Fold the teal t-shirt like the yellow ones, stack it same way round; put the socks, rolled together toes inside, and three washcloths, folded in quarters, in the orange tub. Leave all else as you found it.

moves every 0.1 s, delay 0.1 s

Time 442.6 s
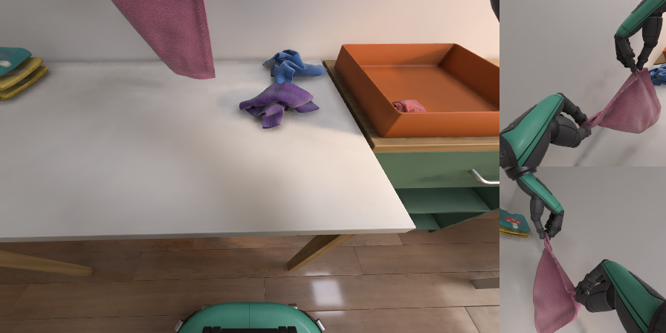C554 R470500372478593528443464574000t515540625i522551626m505552626r488551620l472549609e552499289 L422501372513593533465535413000t517461625i521446627m508447627r487452622l473451609e395521275 E500532

R498509516502499501500e488503500 L498510517502496500500
R501515505501499501500 L501516504502497500500
R503522495501498501500 L503522493501497500500
R505530488501498500500 L504529485
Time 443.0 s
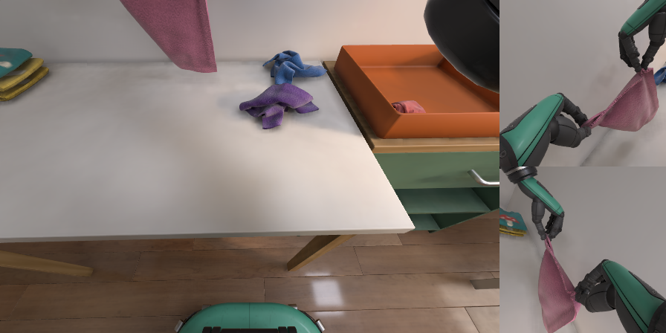C554 R469506380477593529442463572000t515540625i522551626m505552626r488551620l472549609e546501289 L422506380512593535469537412000t517461625i521446627m508447627r487452622l473451609e398523277 E500532

R506531483500498500500 L506531482500498500500
R505530481 L505529480
R504527480499499499500e526506500 L504526479499500500500
R504524479e523504498 L504525478e483508477
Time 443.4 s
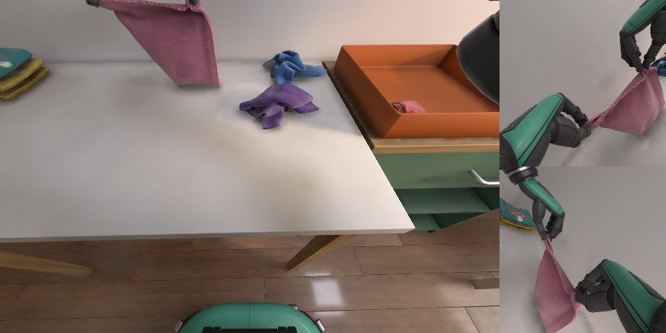C554 R471519373476593529440462570000t515540625i522551626m505552626r488551620l472549609e561508292 L423519373510593536472538412000t517461625i521446626m508447627r487452622l473451609e389532269 E500532

R504524478499500499500 L504524478498500500500
R504523477 L504523477
R504524476498500499500 L504523476
R503522477 L503522476
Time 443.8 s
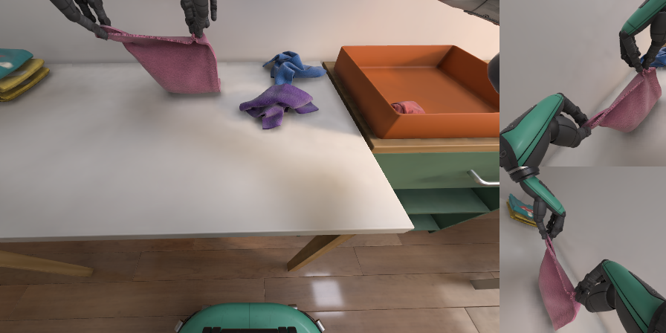C553 R473530364477593528439463571000t515540625i522551626m505552626r488551620l472549609e571511291 L425530364510593535472536411000t517461625i521446626m508447627r487452622l473451609e382535259 E500532

R503521477499500499500 L503521476498500500500
R503521477499500499500 L503521477
R503521478 L503520477
R503521479499500499500e511504497 L502520478499501500500
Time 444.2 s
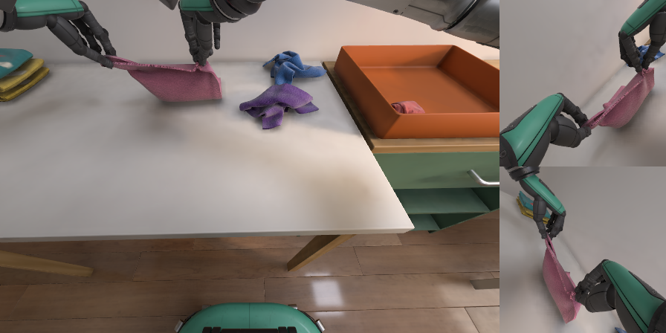C553 R474539354478594527439465571000t515540625i522551626m505552626r488551620l472549609e578514290 L426539354509594534473535410000t517461625i521446626m508447627r487452622l473451609e377535247 E500532

R502520479 L502520478498501500500
R502519479499500499500 L502519479498500500500
R502519479498500499500 L502519479
R502517480 L502518480499500500500
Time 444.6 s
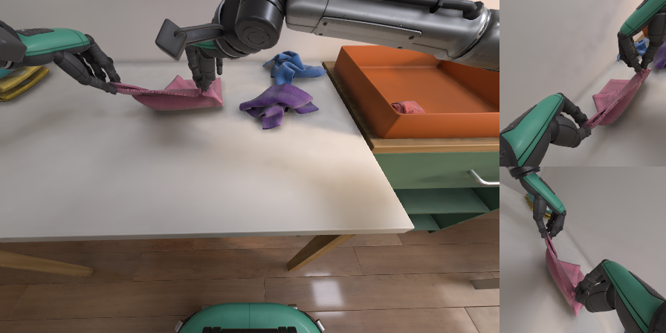C553 R475548345479594526439466572000t515540625i522551626m505552626r488551620l472549609e582517289 L427548344509594532472534410000t517461625i521446626m508447627r487452622l473451609e373530236 E500532

R502517480499500499500 L502516480498500500500
R502515481 L502514481
R501514482499500499500 L502513481
R501512482e503501499 L501512482499500500500
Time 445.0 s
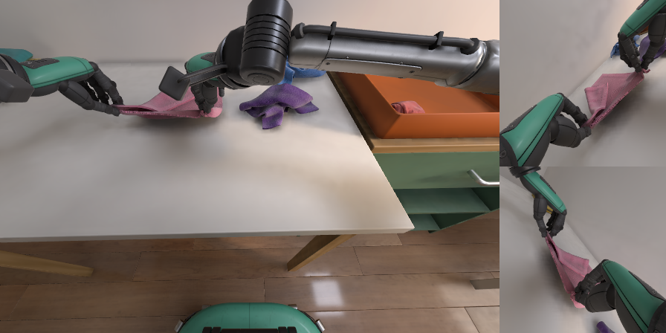C553 R476555336479595525439468572000t515540625i522551626m505552626r488551620l472549609e585520288 L428555336509595531472532409000t517461625i521446626m508447627r487452622l473451609e372524227 E500532

R501511483499500499500 L501511482498500501500
R502509483498500498500 L501510483
R501508484 L501508484498501500500
R501507485499500499500 L502507485497501500500
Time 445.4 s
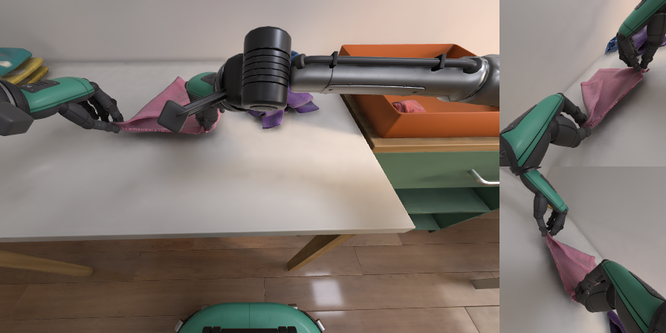C554 R477560328481596523438470573000t515540625i522551626m505552626r488551620l472549609e586521288 L429560328508595529472530409000t517461625i521446626m508447627r487452622l473451609e372517220 E500532

R501506487499500499500 L502506487e501496491
R500503492 L500503492
L500500497
R500500499
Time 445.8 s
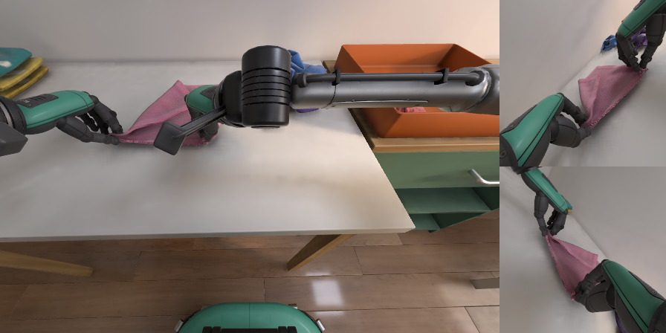C554 R477562323482596522438472573000t515540625i522551626m505552626r488551620l472549609e587522288 L429562323508596527471528408000t517461625i521446626m508447627r487452622l473451609e373515216 E500532

hold
Lt503465482i498522490
Lt502475489i499514494m496507496r500495500l499495501
Lt499497497i500497498m497496498r500487500l497486501
Lt499513500i500486499m498487499r499479500l499480500
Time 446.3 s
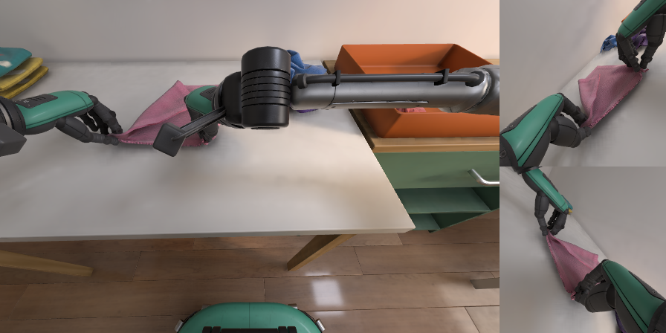C554 R477563323482596522438472573000t515540625i522551626m505552626r488551620l472549609e587522288 L429562322508596527471528408000t517461624i522446627m506447627r487450622l472449610e373515216 E500532

Lt498516500i499485499m499488499r500483500l500484500
Lt499517501i499486499m499486500r500489500l501492499
Lt499507500i500494500m499493500l501495499
Lt500501500i500499500m500497500
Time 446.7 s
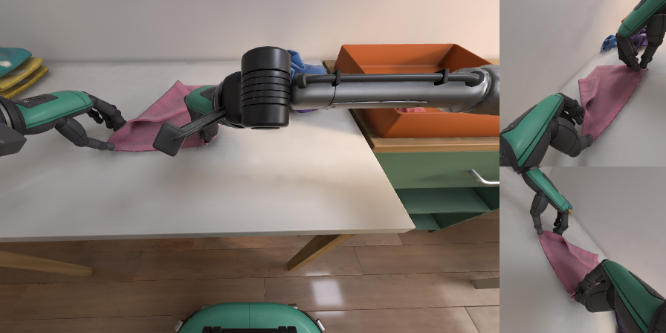C554 R477563323482596522438472573000t515540625i522551626m505552626r488551620l472549609e587522288 L429562323508596527471528408027t515475624i521431625m504434625r487431622l472431610e373515216 E500532

hold
hold
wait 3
L498496499499500501500
L496492498498502501500
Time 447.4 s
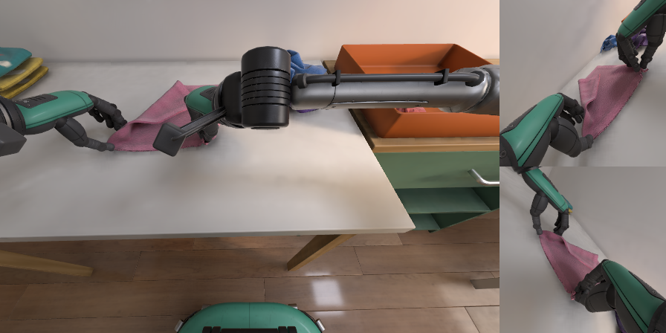C554 R477563323482596522438472573000t515540625i522551626m505552626r488551620l472549609e587522288 L429562323508596527471528408030t515476624i521430625m504431625r487430622l472428609e373515216 E500532

L496489498497503501500
L497488499496503501500
L498488500496503501500
L499488501496503502500
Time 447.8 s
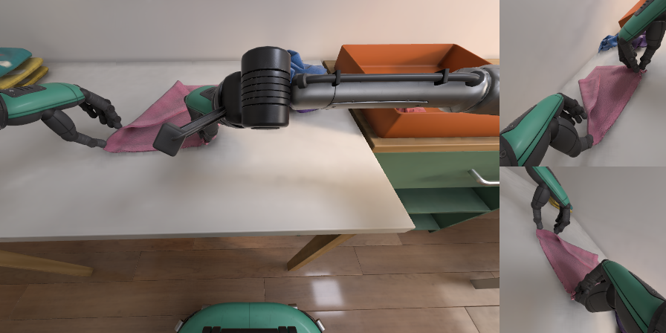C554 R477563323482596522438472573000t515540625i522551626m505552626r488551620l472549609e587522288 L428559322507597522468523408030t515476624i521430625m504431625r487430622l472428609e373514216 E500532

L500487502496503502500
L500487502496503501500
L500488502496503501500
L500489502497502502500
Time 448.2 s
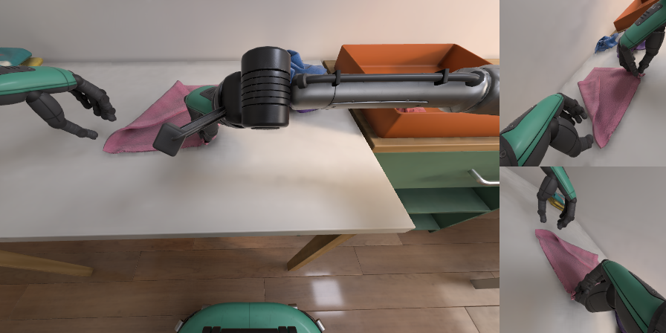C554 R477563323482596522438472573000t515540625i522551626m505552626r488551620l472549609e587522288 L427554322506598517463518409030t515476624i521430625m504431625r487430622l472428609e372517220 E500532

L500494501498501501500
L500498500
hold
hold
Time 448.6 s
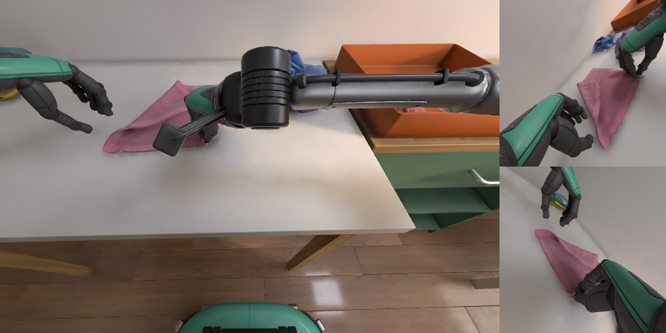C554 R477563323482596522438472573000t515540625i522551626m505552626r488551620l472549609e587522288 L427551322505599512461513409030t515476624i521430625m504431625r487430622l472428609e372520223 E500532

L504499502502499500500t500503500i500497500m500497500r500497500l500497500
L508498504503498499500t500509500i500492500m500491500r500492500l500492500
L510498506504498498500t500514500i500487500m500486500r501488500l500486500
L512498507504497498500t500517500i500484500m500483500r501487500l500484500
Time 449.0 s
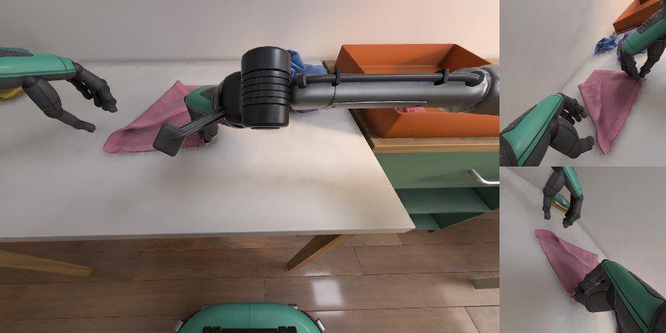C554 R477563323482596522438472573000t515540625i522551626m505552626r488551620l472549609e587522288 L429550324506599515463517409040t515481624i521425625m504425625r487425622l472423609e372520224 E500532

L513498507505497498500t500517500i500483500m500483500r500484500l500485498
L514498508506496498500t500512500r500487499
L513499509506496498500l501495498
L514500509506496498500
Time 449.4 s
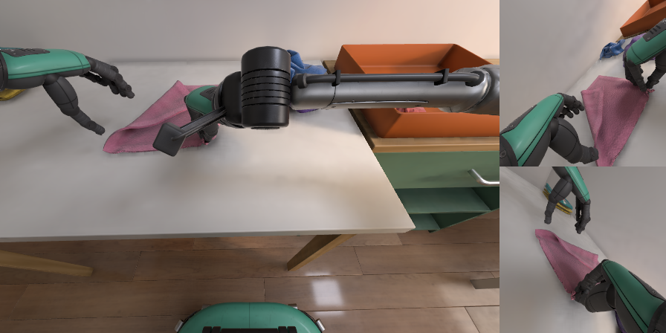C554 R477563323482596522438472573000t515540625i522551626m505552626r488551620l472549609e587522288 L435549328508597523468525408077t515499624i521407625m504407626r488407622l472406607e372523227 E500532

L513500508507496497500r500499500
L512501508508495497500
L511506507508495498500
L510511506509495498500
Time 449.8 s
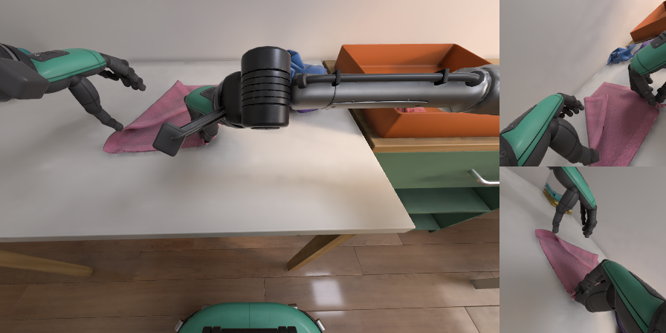C554 R477563323482596522438472573000t515540625i522551626m505552626r488551620l472549609e587522288 L440550332509593534476536410080t515501624i521406625m504406625r488405621l473406607e372527231 E500532

L508514506509495498500
L506514506508496498500
L503512507506497499500
L501509508504497499500
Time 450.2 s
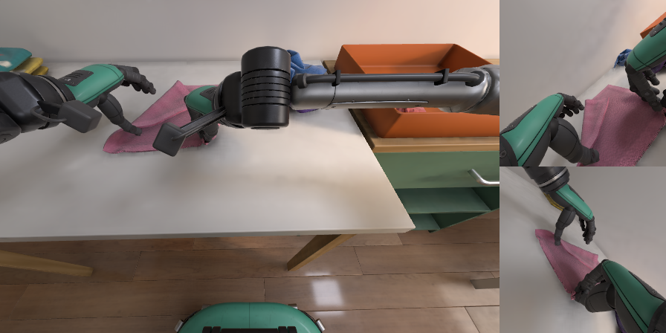C554 R477563323482596522438472573000t515540625i522551626m505552626r488551620l472549609e587522288 L443555335509589545482546413080t515501624i521406625m504406625r488405621l473406607e373530233 E500532

L500506508
L500505507501498500500
hold
L500500501501500500500
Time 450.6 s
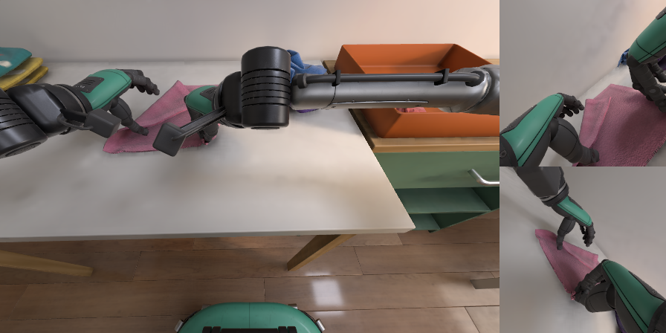C554 R477563323482596522438472573000t515540625i522551626m505552626r488551620l472549609e587522288 L443558338508587549486550414080t515501624i521406625m504406625r488405621l473406607e373533235 E500532

L500499500
hold
L500500501
L500500505500499500500
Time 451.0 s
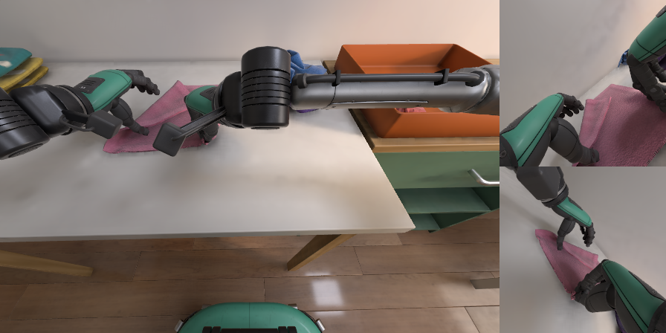C554 R477563323482596522438472573000t515540625i522551626m505552626r488551620l472549609e587522288 L443558339508586550486550415080t515501624i521406625m504406625r488405621l473406607e373534235 E500532

L499499510
L498499513500498500500
L497500514500498500500
L497500515500498500500
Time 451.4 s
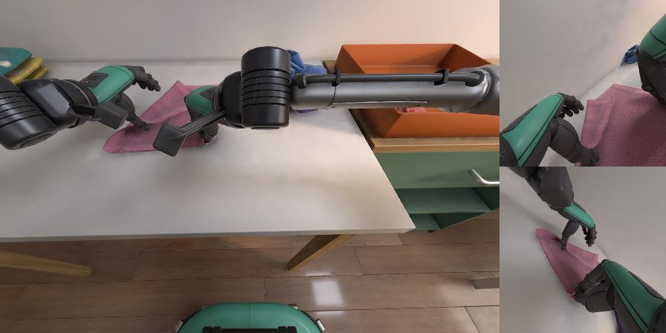C554 R477563323482596522438472573000t515540625i522551626m505552626r488551620l472549609e587522288 L443558343508587549487550414080t515501624i521406625m504406625r488405621l473406607e374537238 E500532

L497499516500497500500
L497499516500497501500
L496499516500498501500e505506512
L495500517501498500500e505504511
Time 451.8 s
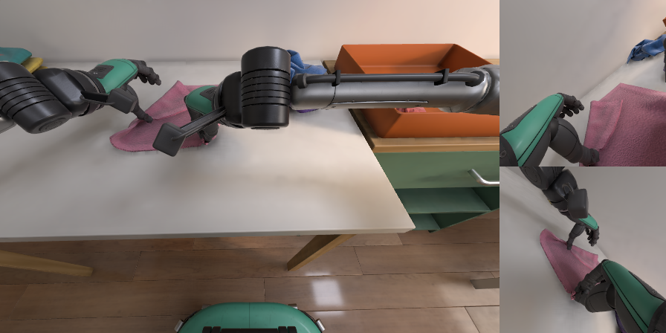C554 R477563323482596522438472573000t515540625i522551626m505552626r488551620l472549609e587522288 L441558350505587549490549414080t515501624i521406625m504406625r488405621l473406607e377541244 E500532

L495500517501497500500
L495499516500497500500
L495500516500497500500
L494500516501497500500
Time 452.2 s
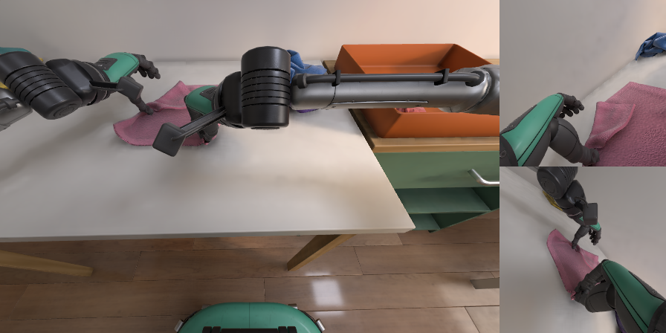C554 R477563323482596522438472573000t515540625i522551626m505552626r488551620l472549609e587522288 L439558357503587549494550413080t515501624i521406625m504406625r488405621l473406607e379544249 E500532

L493499516501497500500
L493499516500497500500
L493500515500497500500
L493499514
